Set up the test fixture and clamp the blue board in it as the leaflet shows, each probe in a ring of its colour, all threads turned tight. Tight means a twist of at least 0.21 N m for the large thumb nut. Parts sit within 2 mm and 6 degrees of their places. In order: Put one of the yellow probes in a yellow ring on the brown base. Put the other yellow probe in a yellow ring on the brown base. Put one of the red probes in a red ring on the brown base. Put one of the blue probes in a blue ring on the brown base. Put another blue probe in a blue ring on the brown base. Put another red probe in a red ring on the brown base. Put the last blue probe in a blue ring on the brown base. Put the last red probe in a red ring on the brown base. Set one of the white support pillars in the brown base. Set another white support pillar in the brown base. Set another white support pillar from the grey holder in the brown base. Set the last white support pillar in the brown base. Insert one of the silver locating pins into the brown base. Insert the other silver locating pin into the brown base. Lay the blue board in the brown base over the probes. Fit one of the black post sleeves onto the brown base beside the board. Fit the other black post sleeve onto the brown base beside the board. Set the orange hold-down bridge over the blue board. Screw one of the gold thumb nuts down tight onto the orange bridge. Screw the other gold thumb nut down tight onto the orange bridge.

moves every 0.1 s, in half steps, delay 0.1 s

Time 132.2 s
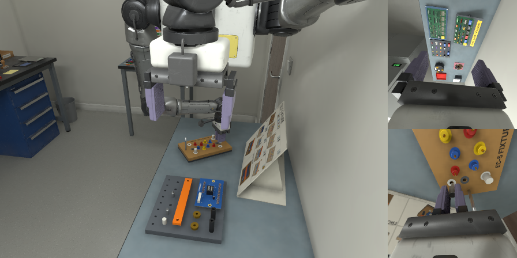C530 R531681532500600500464500593013e454619512 L499548336500600500597500477094e570498376

R500500500
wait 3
R500502500
R501506498
R501510498
R499510497
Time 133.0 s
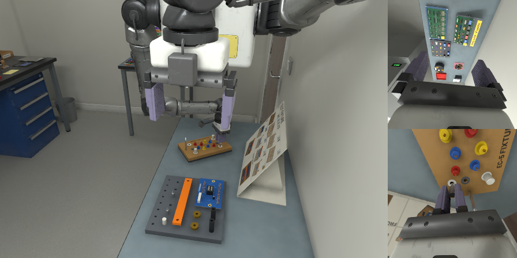C530 R532682532500600500464500593013e454619512 L499548336500600500597500477094e570498377

R498510499
R500510500
R500512500
R500510500500500500492
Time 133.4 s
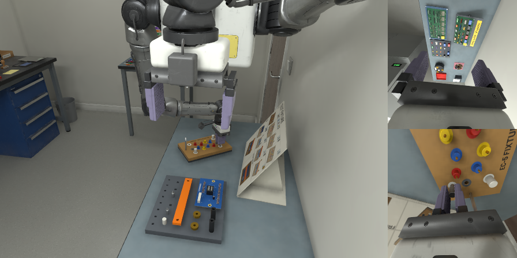C530 R532684532500600500464500593013e454620512 L499548336500600500597500477094e570498377

R500510500
R500510500
R500508500
hold
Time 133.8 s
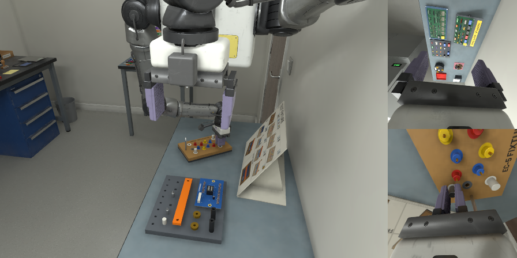C530 R532686532500600500464500593013e455620512 L499548336500600500597500477094e570498376

hold
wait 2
R500502500499500502510
hold
R500502500500500500500
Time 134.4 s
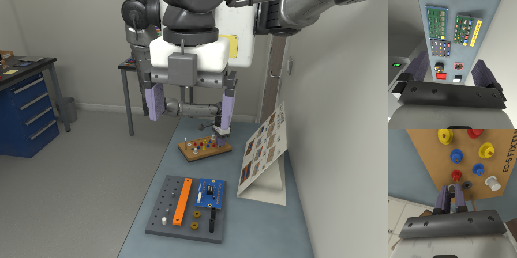C530 R532686532499600499464500593013e455619512 L499548336500600500597500477094e570498376

hold
hold
hold
R500492500
R500478500
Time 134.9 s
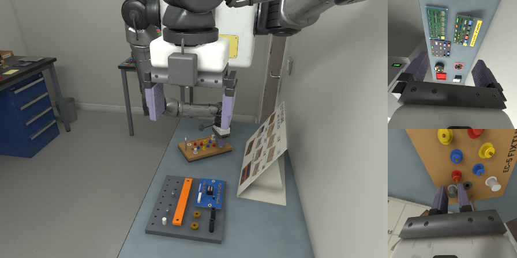C530 R532687532500600500464500593023e455619512 L499548336500600500597500477094e570498377

R494466490e486502488
R485458472
R472464442500502500500
R461476420
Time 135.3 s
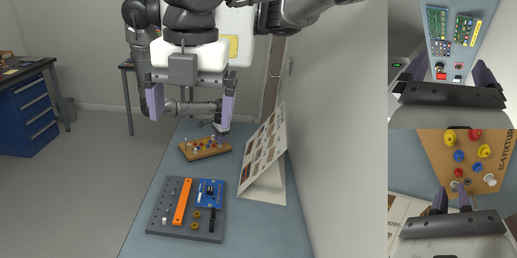C530 R530680529500600499464501593023e452620510 L499548336500600500597500477094e570498377

R451490404500502500500
R450498399500504500500
R450500399e448496441
R452500399499504502500e451494440
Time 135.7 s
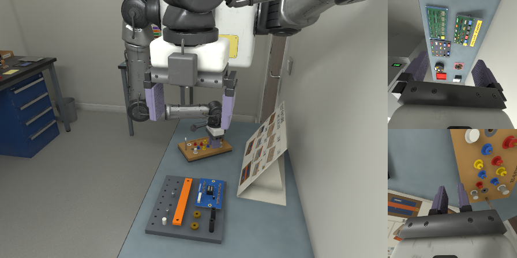C530 R521677511500600500466500594023e441620500 L499548336500600500597500477094e570498376

R452500398
R450500399500504500500
R449500400
R449500400500504500500
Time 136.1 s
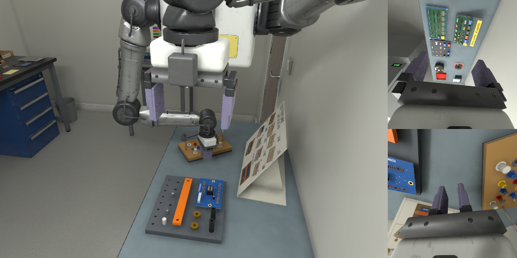C530 R511677489500600500468500595023e430618488 L499548336500600500597500477094e570498377

R452500399
R452500399500504500500
R452500399e465476447
R451500401500504500500e467474446
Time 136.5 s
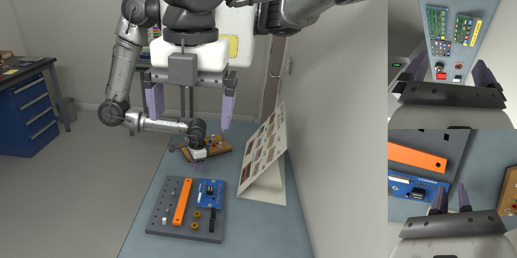C530 R501677468500600500471500596023e421614478 L499548336500600500597500477094e570498377

R450500399
R451500401499504502500
R452500399
R451500401500502500500
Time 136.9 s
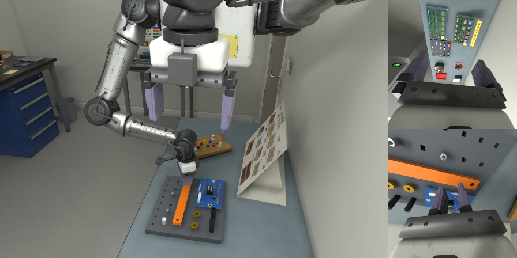C530 R490677447500600500473500596023e415609467 L499548336500600500597500477094e570498376

R450500399500502500500
R452500399500504500500
R455500406
R461502420500502500500
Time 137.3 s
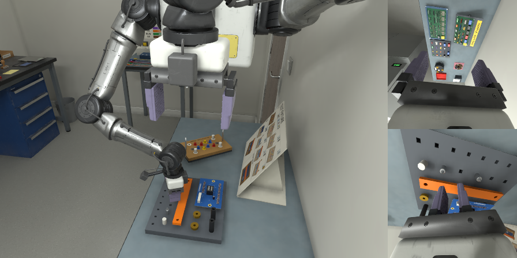C530 R480677425499600500475500597023e411604459 L499548336500600500597500477094e570498376

R470508441500502500500
R483518464
R491524484
R497522494
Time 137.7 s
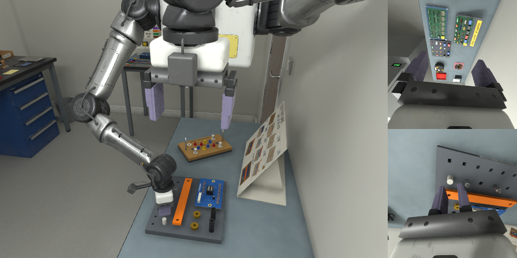C530 R474679412500600500476500597023e411601454 L499548336500600500597500477094e570498376

R498514499
R500508500
hold
hold
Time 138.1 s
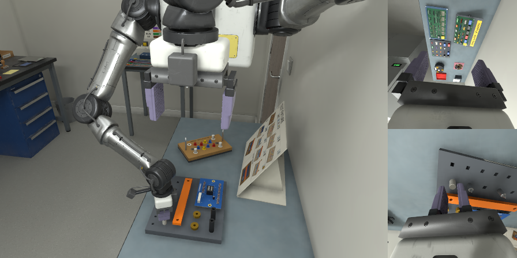C530 R473682411500600500476500597023e412602453 L499548336500600500597500477094e570498376

hold
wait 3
R502506501
R504512502
R504518502
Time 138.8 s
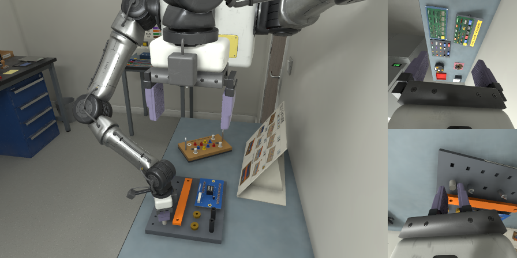C530 R473683411499600500476500597023e413602453 L499548336500600500597500477094e570498376

R502522501
R500520500
R500516500
R498510499
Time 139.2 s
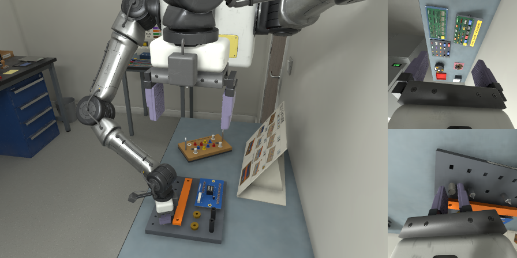C530 R474687411500600500476500597023e415603454 L499548336500600500597500477094e570498376

R500506500
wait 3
R498500499500500500485
hold
hold
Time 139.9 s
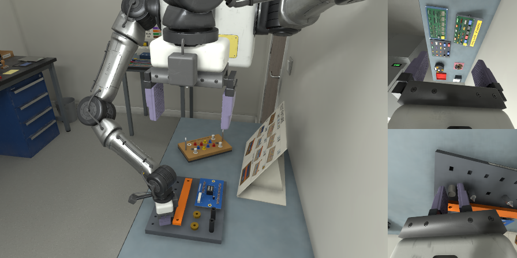C530 R474688411500600500476500597023e415604454 L499548336500600500597500477094e570498376

hold
hold
hold
R500494500
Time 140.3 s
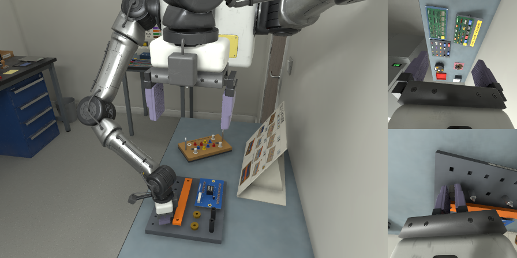C530 R473688411499600500476500597014e415604454 L499548336500600500597500477094e570498376

R500480500
R500462500500500500492
R500442500
R502424505
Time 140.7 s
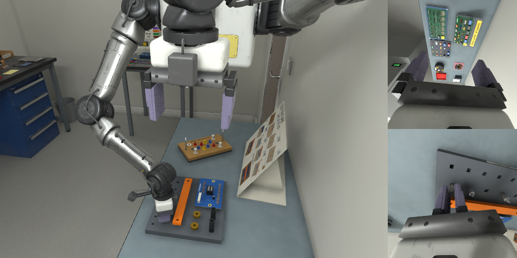C530 R473684411499600500476500597013e413602454 L499548336500600500597500477094e570498376

R503410515
R506414540
R511432569
R516456594e473500533
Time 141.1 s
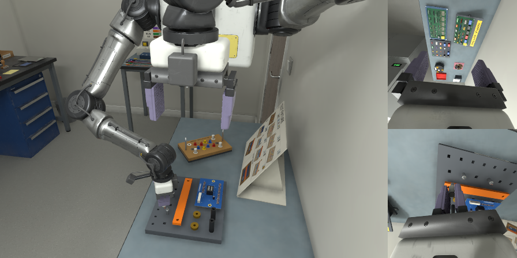C530 R474667415500600499476500597013e406598454 L499548336500600500597500477094e570498376

R517476604e481506540
R518488607
R519496610
R519500610
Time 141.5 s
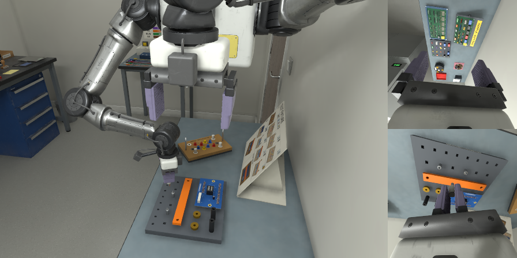C530 R477660435499600500476500597013e402599463 L499548336500600500597500477094e570498376

R518502607
R516502606
R516500606
R518500607
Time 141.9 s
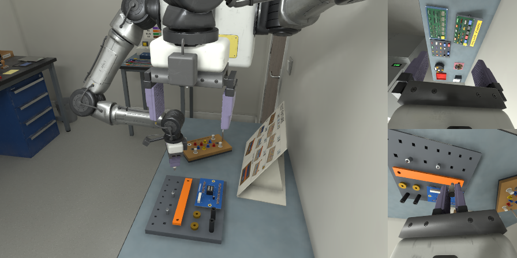C530 R481660458499600500476500597013e401603474 L499548336500600500597500477094e570498376

R518500607
R518500607
R518500607
R518502607e514510555
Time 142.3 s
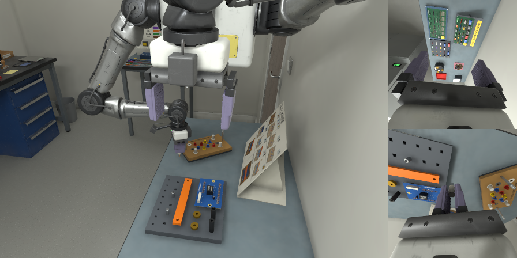C530 R484660481499600500476500597013e403606487 L499548336500600500597500477094e570498376

R516502606e514508555
R517500604e515508558
R518500607e518506560
R518502607e518504560
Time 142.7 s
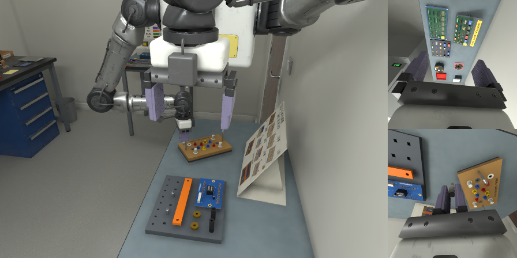C530 R488660503499600500476500597013e406608499 L499548336500600500597500477094e570498376

R518506607e521502559
R516520602e524502553
R516540594e526502545
R510556571e523506528
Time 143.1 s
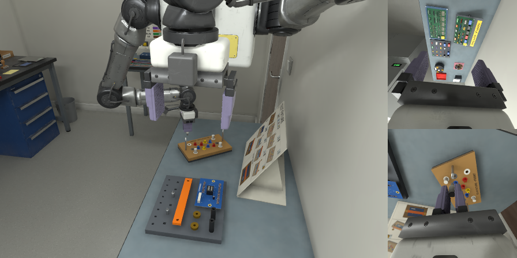C530 R491662526499600500476500597013e411609512 L499548336500600500597500477094e570498376

R506564540
R502564513
R500552500
R499536497
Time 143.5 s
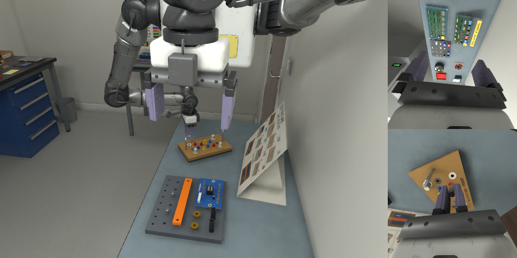C530 R493675536499600500476500597013e416611516 L499548336500600500597500477094e570498376

R499522497
R500512500
R500506500
R500502500
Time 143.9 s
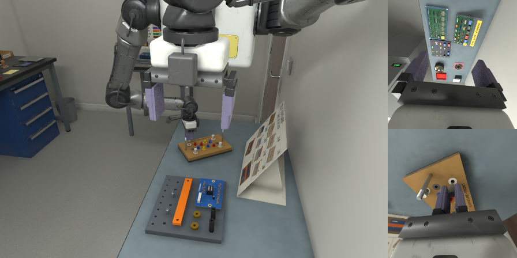C530 R492680535499600500476500597013e417611515 L499548336500600500597500477094e570498377

hold
hold
R500500500
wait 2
R500502500
R499508502
R499510502
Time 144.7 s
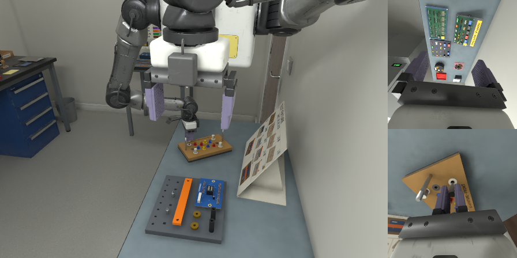C530 R492681535499600500476500597013e417611515 L499548336500600500597500477094e570498376

R499510502
R500512500
R500512500
R500512500
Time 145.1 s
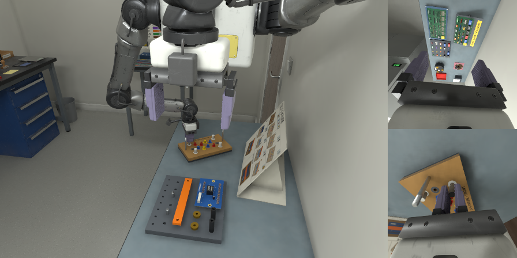C530 R492683536500600500476500597013e418612515 L499548336500600500597500477094e570498376

R500510500
R500510500
R500510500
R500508500
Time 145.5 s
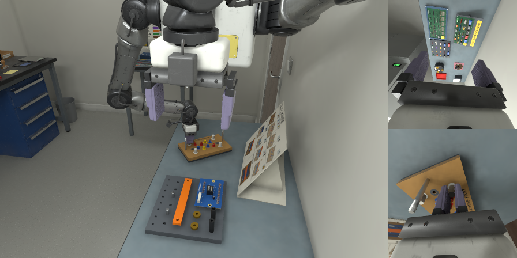C530 R492686536499600500476500597013e418612515 L499548336500600500597500477094e570498376

hold
hold
R500500500
hold
hold
hold
R500500500500500500510
R500500500500500500508
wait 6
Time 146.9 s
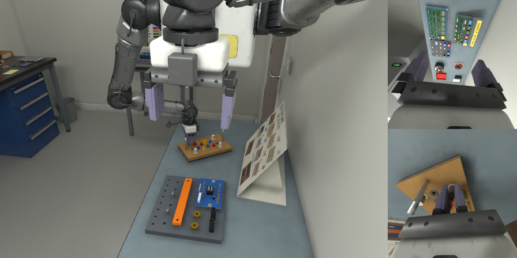C530 R492686536499600500476500597015e419612515 L499548336500600500597500477094e570498376

hold
hold
R500496500
R500484500
R500466500
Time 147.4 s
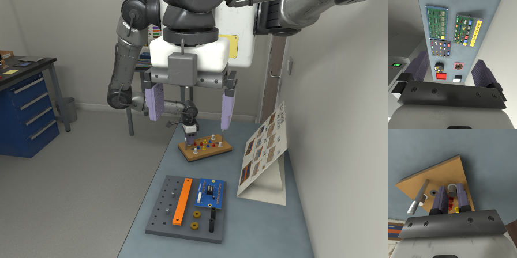C530 R492686536499600500476500597021e419612515 L499548336500600500597500477094e570498376

R499444497
R498428487
R493418462
R489422435e468492471
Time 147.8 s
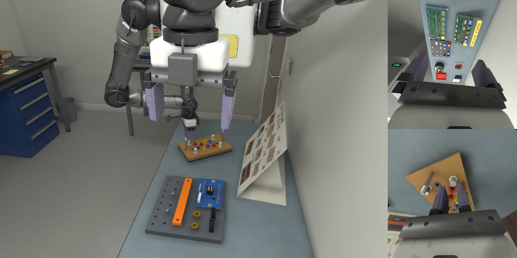C530 R492675535500600500476500597021e415610516 L499548336500600500597500477094e570498376

R484438410498500499500e470494455
R483458396e472496447
R482474389e474496443
R483484387e478496439
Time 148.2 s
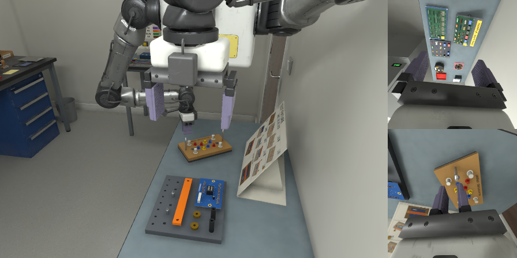C530 R489662518500600500476500597021e408609508 L499548336500600500597500477094e570498376

R481492386e480494435
R481496386
R481498386
R483500387
